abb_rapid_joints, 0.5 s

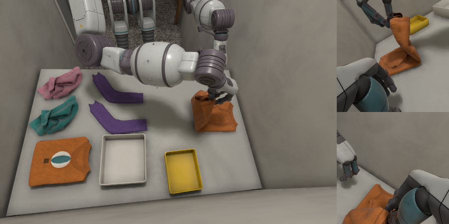R joints 60 9 -46 86 56 -83 -24, 686 152 191, -1 -5 -100, 25 97 -5, 0, tips 21 46 153, 33 60 154, 6 63 154. L joints 2 20 2 131 18 -84 9, 489 271 83, 0 0 -100, -100 6 0, 38, tips 21 -29 154, 30 -87 155, 6 -87 154. Torso joints 548. Base. Camera 935 -236 822, -35 25 -90, 34 93 13
T_ROB_R: MoveAbsJ [60.1,8.6,-45.9,86.3,55.8,-82.6,-23.5], vmax, fine, tool0;
T_ROB_R: g_MoveTo 0.0;
T_ROB_R: Set_thumb [20.8,46.1,153.0];
T_ROB_R: Set_index [32.6,60.2,154.3];
T_ROB_R: Set_middle [6.5,63.1,153.6];
T_ROB_L: MoveAbsJ [2.3,20.0,2.2,131.4,17.5,-83.7,8.6], vmax, fine, tool0;
T_ROB_L: g_MoveTo 37.9;
T_ROB_L: Set_thumb [21.1,-28.6,153.6];
T_ROB_L: Set_index [30.0,-86.7,154.5];
T_ROB_L: Set_middle [6.0,-87.0,154.5];
Set_torso [548.1];
Set_base [0.0,0.0,0.0];

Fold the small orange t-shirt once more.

T_ROB_R: MoveAbsJ [61.8,5.5,-47.6,82.2,54.2,-82.5,-23.3], vmax, fine, tool0;
T_ROB_R: Set_thumb [24.4,72.6,141.7];
T_ROB_R: Set_index [28.4,43.4,146.5];
T_ROB_R: Set_middle [6.8,56.0,150.1];
T_ROB_L: g_MoveTo 38.0;
T_ROB_L: Set_thumb [21.1,-28.4,153.5];
T_ROB_L: Set_index [30.3,-87.5,154.4];
T_ROB_L: Set_middle [6.1,-87.6,154.3];
Set_base [-0.1,0.0,0.0];
